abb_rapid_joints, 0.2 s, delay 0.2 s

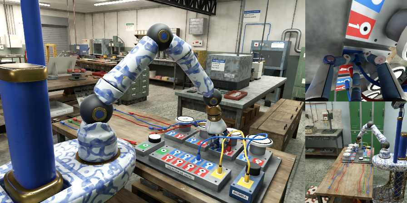R joints 26 37 -8 105 29 24 -44, 530 -256 912, 32 -5 -95, 92 -22 32, 11, tips 0 -12 142, 12 7 145, -12 7 145. Torso joints 570. Base. Camera -372 -610 1363, 74 62 -26, 64 -76 3
MoveAbsJ [25.8,36.6,-7.8,104.8,29.4,24.0,-43.6], vmax, fine, tool0;
g_MoveTo 10.5;
Set_thumb [0.0,-12.0,142.3];
Set_index [12.1,7.3,144.7];
Set_middle [-11.6,7.3,144.7];
Set_torso [569.8];
Set_base [0.0,0.0,0.0];

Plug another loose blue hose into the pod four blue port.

MoveAbsJ [24.7,34.9,-9.2,105.1,28.2,25.7,-42.3], vmax, fine, tool0;
g_MoveTo 38.2;
Set_thumb [0.0,-28.3,148.7];
Set_index [22.5,13.3,147.2];
Set_middle [-23.1,12.9,147.2];
Set_base [-0.2,0.1,0.0];
